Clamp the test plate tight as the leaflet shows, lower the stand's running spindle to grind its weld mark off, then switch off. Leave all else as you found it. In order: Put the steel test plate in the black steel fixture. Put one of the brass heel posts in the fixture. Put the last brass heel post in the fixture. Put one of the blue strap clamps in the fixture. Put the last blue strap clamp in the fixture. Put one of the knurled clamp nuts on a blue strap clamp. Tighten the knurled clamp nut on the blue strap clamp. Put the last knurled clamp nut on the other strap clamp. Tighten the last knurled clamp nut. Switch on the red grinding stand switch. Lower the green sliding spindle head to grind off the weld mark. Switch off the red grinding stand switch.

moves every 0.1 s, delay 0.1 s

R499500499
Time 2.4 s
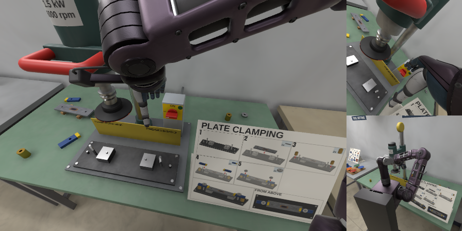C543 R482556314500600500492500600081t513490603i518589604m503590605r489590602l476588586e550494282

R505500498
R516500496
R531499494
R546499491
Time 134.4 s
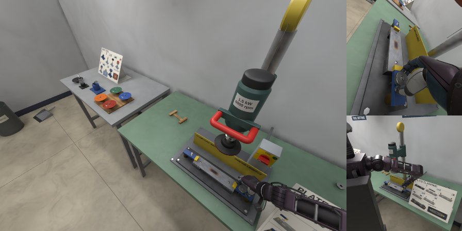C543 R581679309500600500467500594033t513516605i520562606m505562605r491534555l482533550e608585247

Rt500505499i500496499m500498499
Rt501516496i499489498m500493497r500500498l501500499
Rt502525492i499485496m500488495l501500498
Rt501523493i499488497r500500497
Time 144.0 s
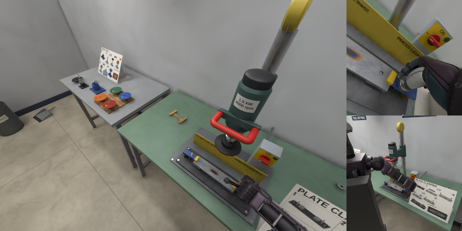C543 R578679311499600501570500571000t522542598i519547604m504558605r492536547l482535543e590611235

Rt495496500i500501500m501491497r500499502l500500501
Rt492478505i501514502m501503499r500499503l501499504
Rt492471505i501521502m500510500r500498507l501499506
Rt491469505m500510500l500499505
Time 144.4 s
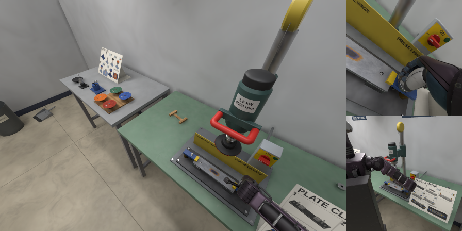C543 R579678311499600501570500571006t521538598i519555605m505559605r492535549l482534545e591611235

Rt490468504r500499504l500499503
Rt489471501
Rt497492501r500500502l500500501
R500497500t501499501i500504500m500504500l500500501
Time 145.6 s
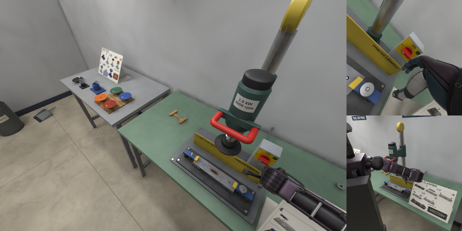C543 R595653310511599494566498575055t512505604i520574605m505573605r492534556l482533550e605591238

R549475514497498489500
R552485516498500488500
R553495517498501488500
R551502516499501490500
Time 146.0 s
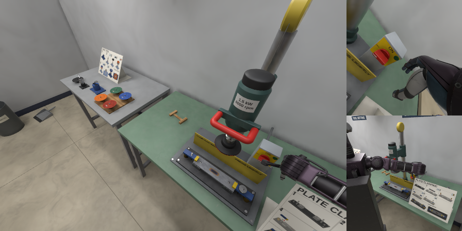C543 R617644316526596490564491577056t512505604i520574605m505573605r492534556l482533550e611578242

R541504513500501494500
R528504509
R513502504500500499500
hold
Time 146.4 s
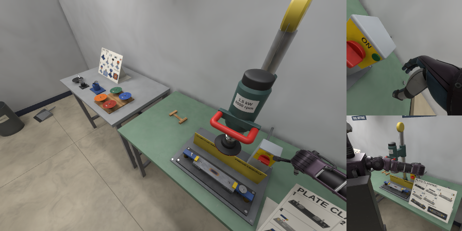C543 R633646321532594489564487576056t512505604i520574605m505573605r492534556l482533550e609581244

hold
hold
hold
R499500500
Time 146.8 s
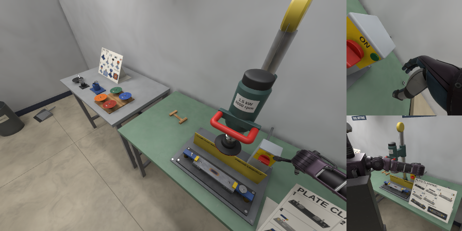C543 R634645321533594489563487576056t512505604i520574605m505573605r492534556l482533550e609581244

B500495500
B500488499
B500480499
B501473499
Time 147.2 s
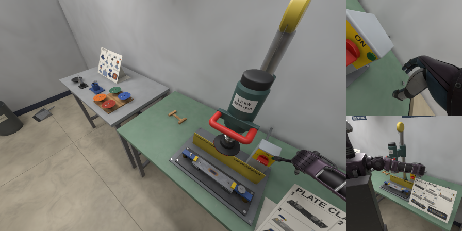C543 R635645321533594489564487576056t512505604i520574605m505573605r492534556l482533550e610582245

B501466500
B501460499
B501455499
B501451499
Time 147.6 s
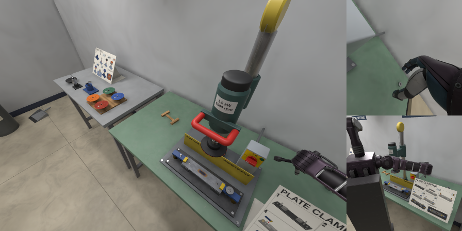C543 R634646321533594489564487576056t512505604i520574605m505573605r492534556l482533550e607582244

B501447499
B501445499
B501445499
B501444499
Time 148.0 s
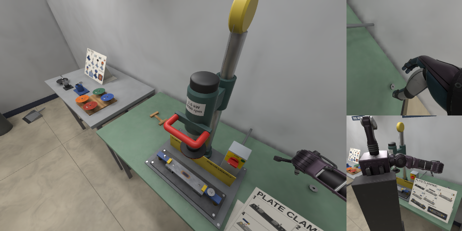C543 R634646321533594489564487576056t512505604i520574605m505573605r492534556l482533550e606582244

B501445499
B501446499
B501449498
B501453498
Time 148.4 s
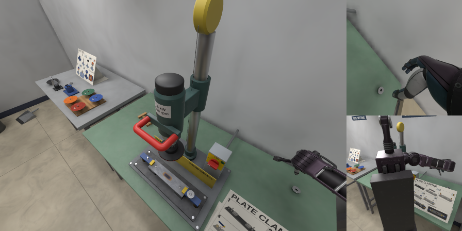C543 R633646321533594489563487576056t512505604i520574605m505573605r492534556l482533550e606581244

B501458499
B501463500
B501470500
B500476499
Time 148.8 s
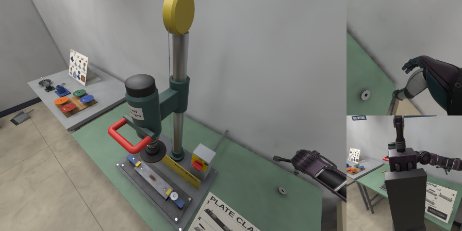C543 R633646321533594489563487576056t512505604i520574605m505573605r492534556l482533550e607581244

B500484499
B500491500
hold
hold
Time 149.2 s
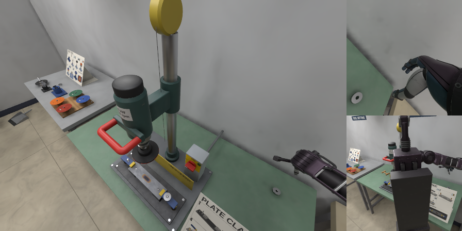C543 R633646321533594489563487576056t512505604i520574605m505573605r492534556l482533550e608581245

hold
hold
hold
R500511497500499500500
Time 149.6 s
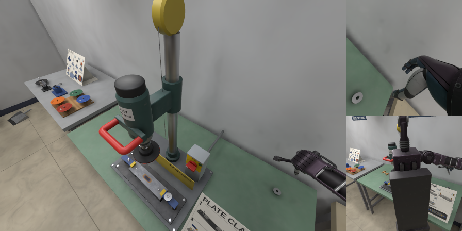C543 R634646321533594489564487576056t512505604i520574605m505573605r492534556l482533550e610581244

R498523494499497501500
R497539490497491502500
R498550487496486502500
R499557485495483503500
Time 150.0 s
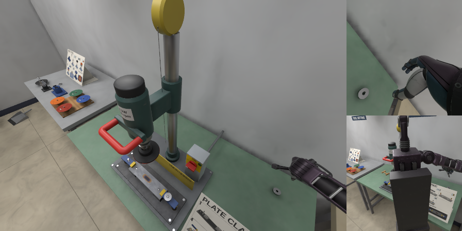C543 R633658318532594489557490582056t512505604i520574605m505573605r492534556l482533550e608586243

R499557485494482503500
R498549489495485502500
R498539494497489502500
R498527498498494501500
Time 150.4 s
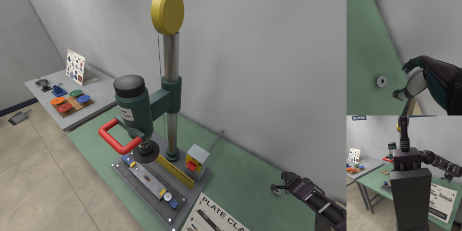C543 R633680313531595489537499593056t512505604i520574605m505573605r492534556l482533550e602596243

R499517499
R499509500
R499504500
hold
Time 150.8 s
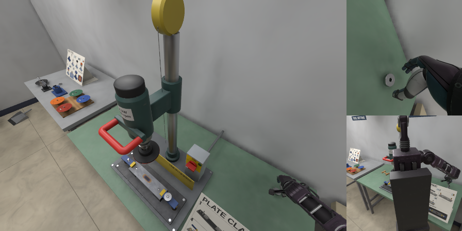C543 R633687312530595489534500594056t512505604i520574605m505573605r492534556l482533550e599601245

hold
hold
hold
R498499499
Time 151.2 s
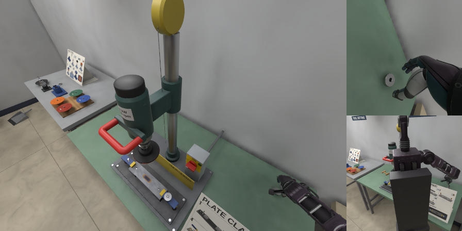C543 R633687312531595489534500594056t512505604i520574605m505573605r492534556l482533550e598602246

hold
hold
hold
R498508501t500504500i500498500m500498500r500500499
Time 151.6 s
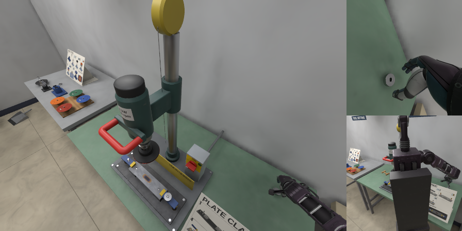C543 R633687312531595489534500594056t512505604i520574605m505573605r492534556l482533550e598602245

R497518501t501509500i500496500m500496500r500500498l500500498
R497522501t500503500i500498500m500499500r500500499l501500500
R498521501t500503500i500495500m500495500r500500501l500500501
R498516500t500503500i500497500m500498500r500500501l500500501
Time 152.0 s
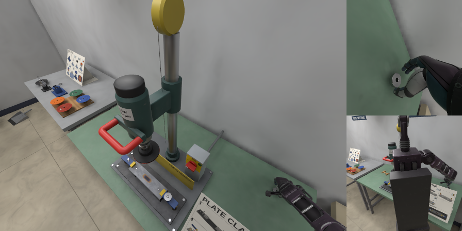C543 R633694313530595489534500594048t513511604i520571605m505571605r492534555l482533549e594606249

R498510499t500501500i500496500m500496500
Rt500505500
R499501500t500499500i500499500m501500500
Rt500499500m500499500
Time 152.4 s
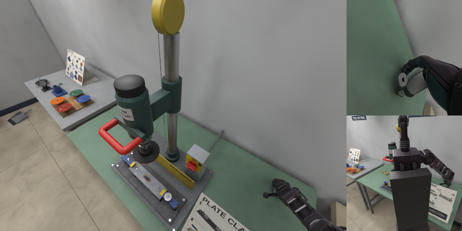C543 R632698313530595489534500594041t513514605i520567605m505567605r492534555l482533550e590610252

Rt500504500i500495500m500495500
hold
Ri500495500m500495500
Rt500504500i500495500m500495500
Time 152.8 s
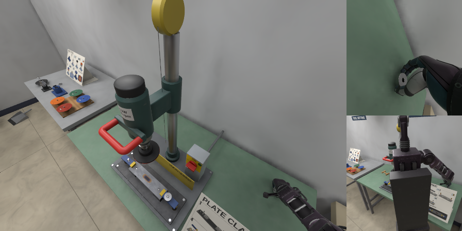C543 R633698313531595489534500594034t513516605i520563605m505563605r492534555l482533550e590610252

Rt500499500i500495500m500495500
Ri500495500m500500499
Rt500504499i500499500m500498499
Rt501512498i500499500m500497499r500500498l500500498
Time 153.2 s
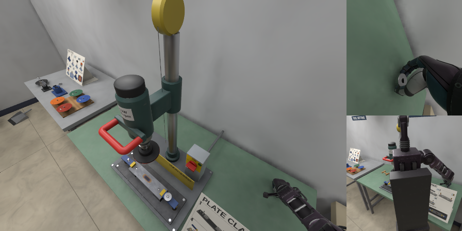C543 R633698313531595489534500594032t513515605i520559605m505561605r492534555l482533550e590610252

Rt501518496i499496499m500493498l501500498
Ri499495498r500500497
Ri499493498m500491497l501500498
Rr500500498
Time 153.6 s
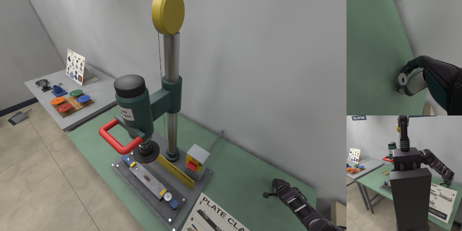C543 R633698313531595489534500594029t513519604i520560605m505561605r492534553l483533548e590610252

Rr500500498l500500498
Rr500500498l500500498
hold
R498498499r500500498l500500498
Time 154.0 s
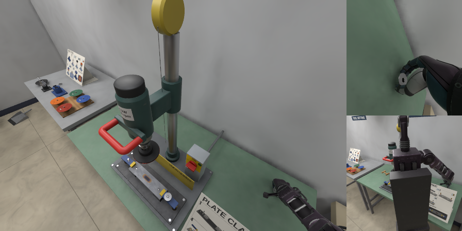C543 R633698313531595489534500594029t513518604i520559605m505560605r492534551l483533546e590610252

R498495499
R499490499
R499480499501500500500r499501498l500501499
R498470497502499499500t500513497i499494499m500492498
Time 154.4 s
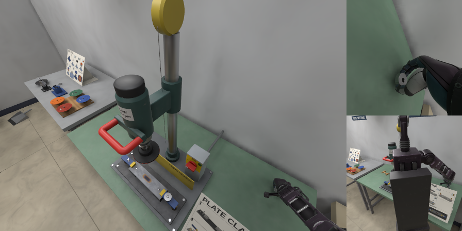C543 R632696312531595489534500594029t513518604i520559605m505560605r492534549l482533544e592609250

R497457490504497497500t500514497e527471467
R494446485507495494500t500515497i499493499m499491498r500501499l500501499e529462459
R488442483509494494500e524461458
R482443484509493494500r500501499
